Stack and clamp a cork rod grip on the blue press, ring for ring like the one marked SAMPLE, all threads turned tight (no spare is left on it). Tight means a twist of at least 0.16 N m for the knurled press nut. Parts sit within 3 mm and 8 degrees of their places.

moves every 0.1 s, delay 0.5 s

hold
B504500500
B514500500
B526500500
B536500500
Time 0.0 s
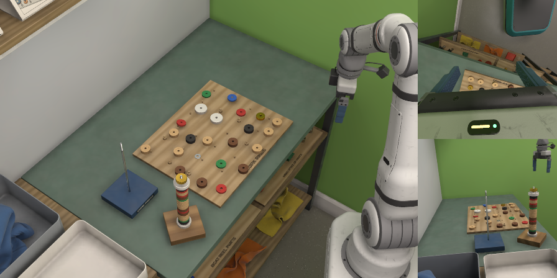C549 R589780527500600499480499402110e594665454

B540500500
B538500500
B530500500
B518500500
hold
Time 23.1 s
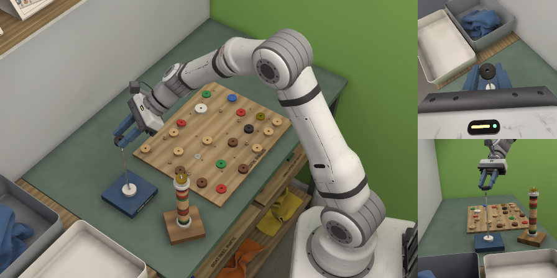C549 R436774491430564470460500592031e531677461

hold
hold
R500500500
hold
hold
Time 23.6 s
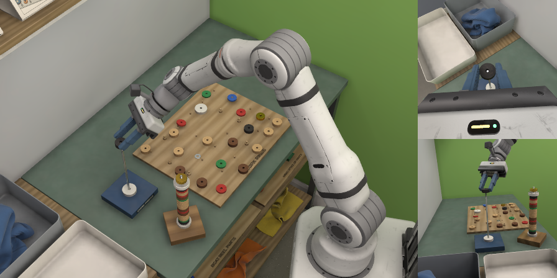C549 R436777491430564470460500592031e530678462

R500504500
R500511500
R500522500
R500531500
R500540500
R500546500
R501549500
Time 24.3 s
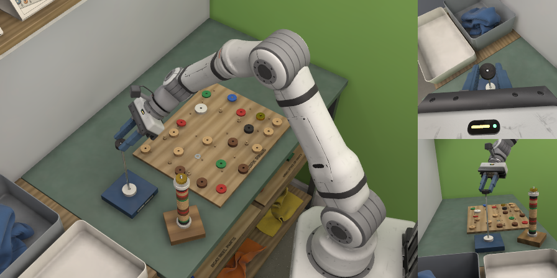C549 R436778491430564470460500592031e530678462

R501549500
R501549501
R500548501
R500544501
R501537500
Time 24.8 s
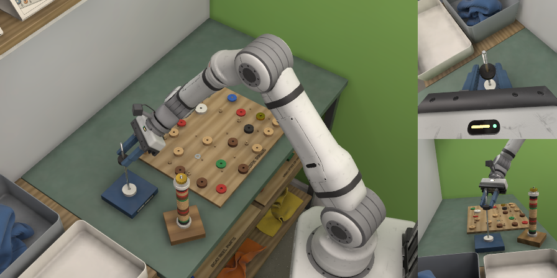C549 R436797491430564469460500592031e523686468

R501527500
R500517500500500500512
R500508500
hold
hold
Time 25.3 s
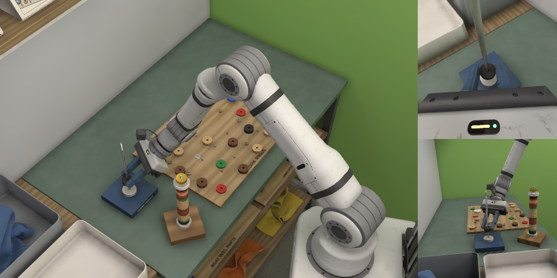C549 R436820491429564470460500592031e514701476

R500500500
hold
hold
hold
hold
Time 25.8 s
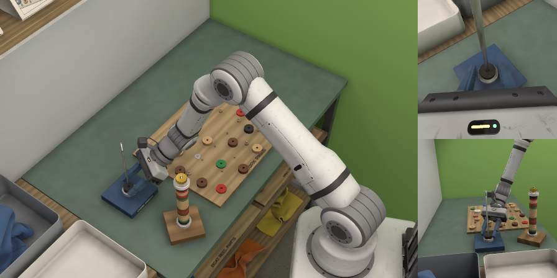C549 R436826491429564470460500592043e511707479

hold
R504498502
R509497504
R517494508
R525493511
R535493515500498499500
R544494518500496500500
R551498520500494500500
R554501521500493500500
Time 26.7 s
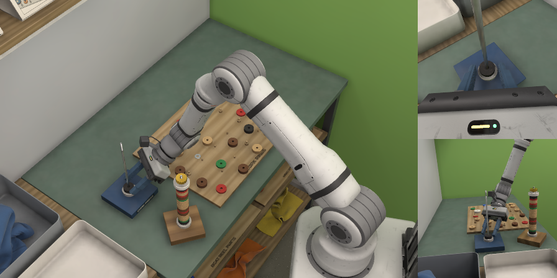C549 R438826492429564470461500592043e512706479

R555502522500493499500
R555503522500493499500
R555503522500492500500
R555503521500492500500
R553502521500493500500
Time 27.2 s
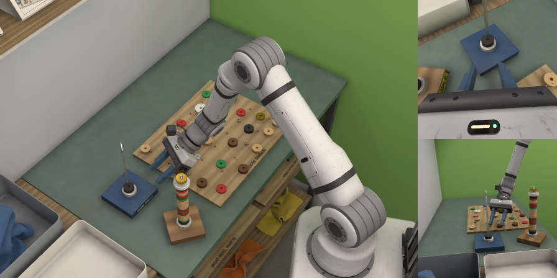C549 R459823500431564466455500590043e523702486

R550502520500493499500
R542502517500494499500
R533502513500495499500
R522502509500497500500
R513501505500498500500
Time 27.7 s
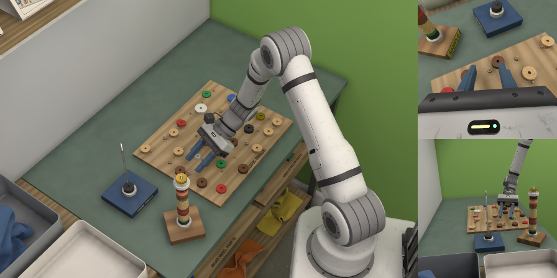C549 R484824509435564458446500584043e539703497

R506500502
hold
R500500500
hold
hold
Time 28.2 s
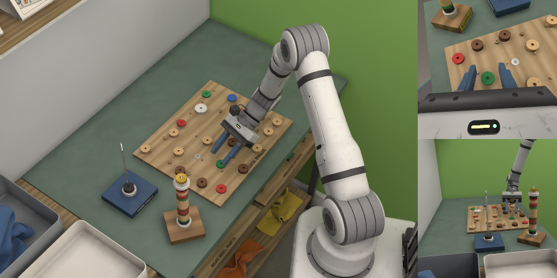C549 R504825517440564453438500579043e551704503

hold
hold
hold
R499499500
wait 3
R500504500
R500508500
R500513500
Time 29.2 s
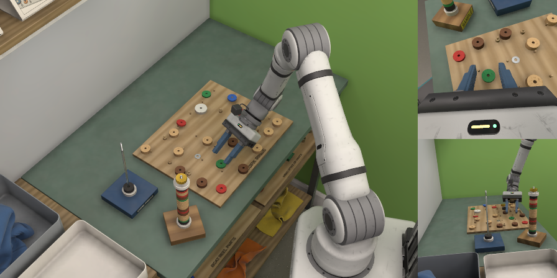C549 R504825517440564452438500578043e551705504

R500515500
R500514499
R499510499
R500505499
R500502500
hold
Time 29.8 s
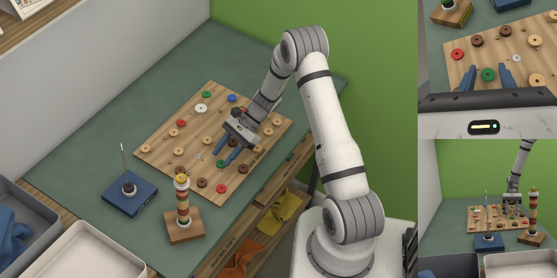C549 R504828517440564452438500578043e551707505

R500500500500500500460
R500499500500500500460
R500499500500500500460
hold
hold
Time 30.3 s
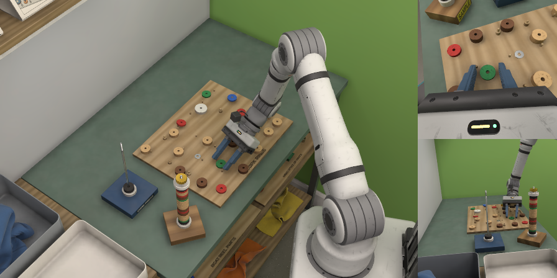C549 R504832517440564452438500578043e550710507

hold
R500498500
R500494500
R499485499
R497476498
R489468495500501500500
R477464491500503500500
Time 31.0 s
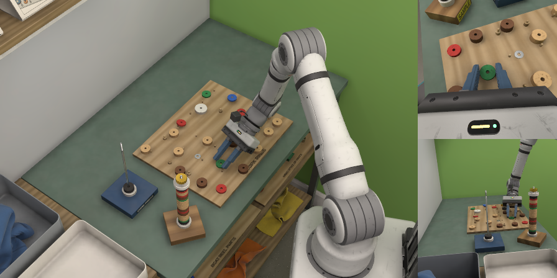C549 R504832517440564452438500578030e550710507

R466462487500504500500
R460460484500505500500
R458459483499506501500
R457459483499506501500
R457460484500506501500
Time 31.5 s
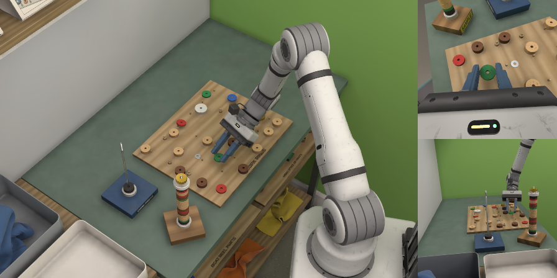C549 R501822516440564453439500579030e550703502

R457460484500505500500
R458459483500505500500
R458459483500506501500
R457459483500506501500
R457460483500506501500
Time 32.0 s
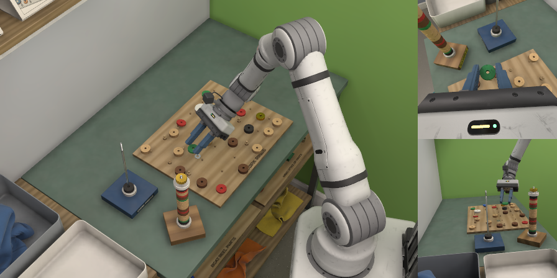C549 R481802508436564459446500584030e543689487

R457463483500505501500
R456470482500505501500
R458480483499504500500
R463492485
R473500489
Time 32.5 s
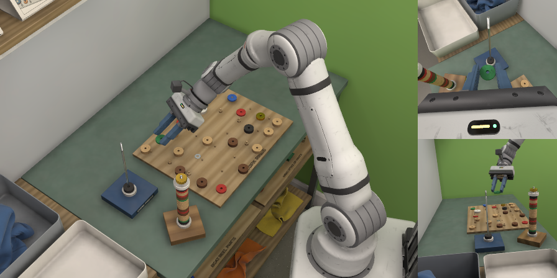C549 R459782500432565465455500589030e539678470

R483502492
R491501495
R497501498
hold
hold
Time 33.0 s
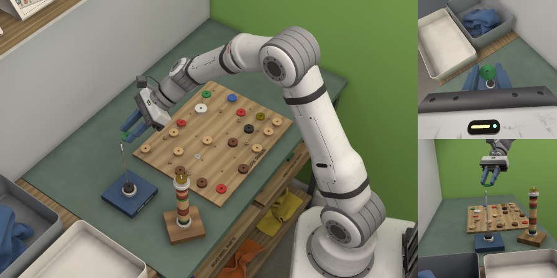C549 R439772492430565469460501592030e534675461

hold
R500501500
R500503500
R500504500
R501504500
R501504500
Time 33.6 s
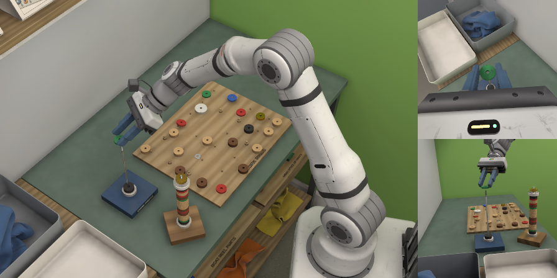C549 R436772491430564469460500592030e532677460

R500505500
R500505500
R500504500
R500503500
hold
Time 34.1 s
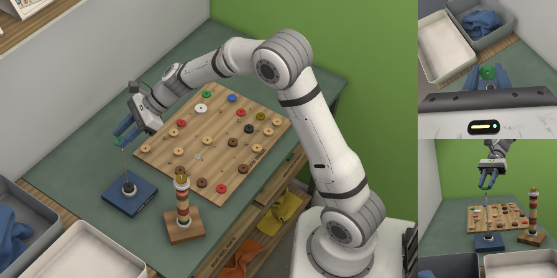C549 R436774491430564469460501592030e531677461

hold
hold
R500504500
R500510500
R500521500
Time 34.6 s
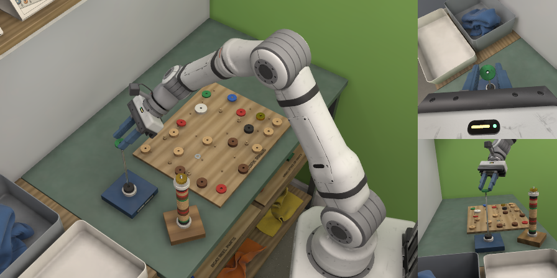C549 R436776491430564469460501592030e530678462

R500529500
R500539500
R500544500
R500548500
R500548501501500500500
R500548501
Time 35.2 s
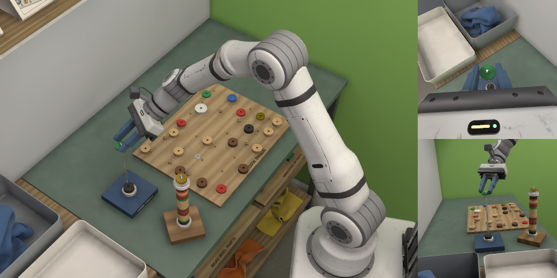C549 R436780491430564469460501592030e529680463

R501546500
R500542500
R500536501
R500525500
R501516501500500500512
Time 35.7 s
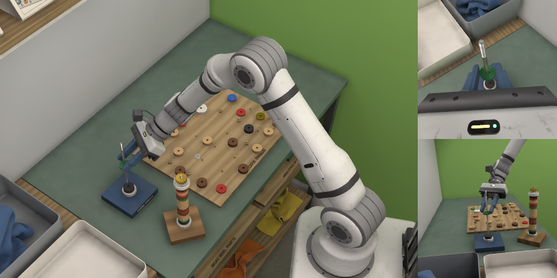C549 R436802491430564469460500592030e520690471

R500507500
R500503500
hold
R501500500
hold
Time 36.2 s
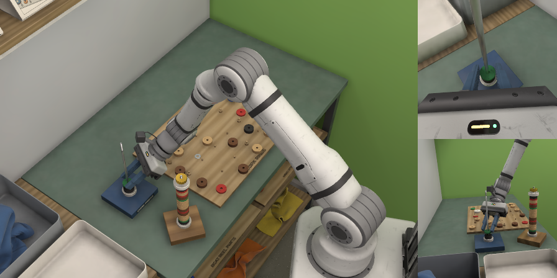C549 R436821491430564470460500592030e512703477

hold
hold
hold
hold
R503499501
R507499503
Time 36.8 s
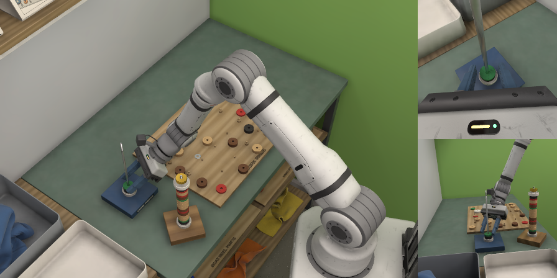C549 R436823491430564470460500592042e512704478

R514498507
R521498511
R527499518
R531500525
R533501533
R533502540
R532503543
R531504544
